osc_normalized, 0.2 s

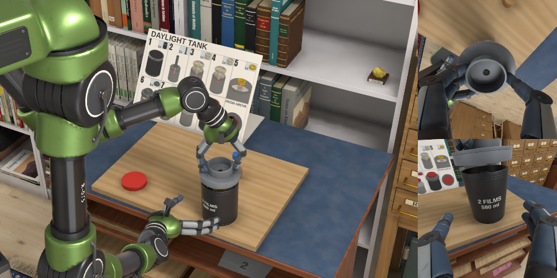R 477 -65 87, 98 5 -21, 5 -100 0, 124, tips 0 -71 145, 12 70 146, -12 70 147. L 568 -62 194, 0 0 -100, 75 -67 0, 60, tips 0 38 145, 12 -39 147, -12 -40 147. Camera -373 -1104 1313, 53 61 -59, 75 -66 -1

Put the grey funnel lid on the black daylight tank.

[0.124, 0.008, -0.035, 0.000, 0.000, 0.000, -0.96, 0.000, 0.000, 0.000, 0.000, 0.000, 0.000, 0.000, 0.000, 0.000, -0.007, -0.002, -0.061, 0.000, 0.000, 0.000, 0.28, 0.000, 0.000, 0.000, 0.000, 0.000, 0.000, 0.000, 0.000, 0.000]
